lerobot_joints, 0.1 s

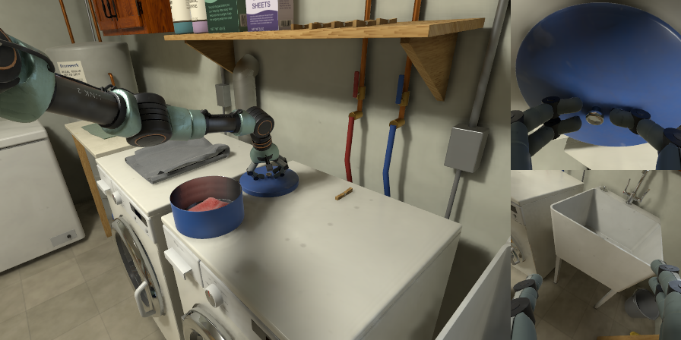R joints 27 27 77 77 -78 2, 640 -263 164, 44 72 -54, 89 -29 35, 126, tips 0 -75 146, 12 74 147, -12 74 147. L joints 19 57 41 38 -63 -23, 393 807 23, 7 37 -93, -97 -18 -14, 29, tips 0 23 130, 12 -22 131, -12 -23 130. Torso joints 776. Camera 466 -114 492, -11 90 -43, 99 10 -6
{"right_j1.pos": 26.9, "right_j2.pos": 27.5, "right_j3.pos": 76.6, "right_j4.pos": 76.7, "right_j5.pos": -77.7, "right_j6.pos": 1.9, "right_grip.pos": 100, "right_thumb_x.pos": 0.0, "right_thumb_y.pos": -74.9, "right_thumb_z.pos": 145.6, "right_index_x.pos": 11.5, "right_index_y.pos": 73.6, "right_index_z.pos": 146.7, "right_middle_x.pos": -11.5, "right_middle_y.pos": 73.6, "right_middle_z.pos": 146.7, "left_j1.pos": 18.7, "left_j2.pos": 56.6, "left_j3.pos": 40.8, "left_j4.pos": 38.2, "left_j5.pos": -62.9, "left_j6.pos": -23.2, "left_grip.pos": 23, "left_thumb_x.pos": 0.0, "left_thumb_y.pos": 23.3, "left_thumb_z.pos": 129.8, "left_index_x.pos": 11.5, "left_index_y.pos": -22.1, "left_index_z.pos": 130.9, "left_middle_x.pos": -11.5, "left_middle_y.pos": -22.7, "left_middle_z.pos": 130.5, "t1.pos": 776.1}

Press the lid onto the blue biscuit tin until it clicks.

{"right_j1.pos": 26.8, "right_j2.pos": 27.5, "right_j3.pos": 76.6, "right_j4.pos": 76.7, "right_j5.pos": -77.7, "right_j6.pos": 1.9, "right_grip.pos": 100, "right_thumb_x.pos": 0.0, "right_thumb_y.pos": -74.9, "right_thumb_z.pos": 145.6, "right_index_x.pos": 11.5, "right_index_y.pos": 73.6, "right_index_z.pos": 146.8, "right_middle_x.pos": -11.5, "right_middle_y.pos": 73.6, "right_middle_z.pos": 146.8, "left_j1.pos": 18.7, "left_j2.pos": 56.6, "left_j3.pos": 40.9, "left_j4.pos": 38.3, "left_j5.pos": -62.9, "left_j6.pos": -23.2, "left_grip.pos": 16, "left_thumb_x.pos": 0.0, "left_thumb_y.pos": 19.1, "left_thumb_z.pos": 129.7, "left_index_x.pos": 11.5, "left_index_y.pos": -17.9, "left_index_z.pos": 130.9, "left_middle_x.pos": -11.5, "left_middle_y.pos": -18.3, "left_middle_z.pos": 131.3, "t1.pos": 776.1}
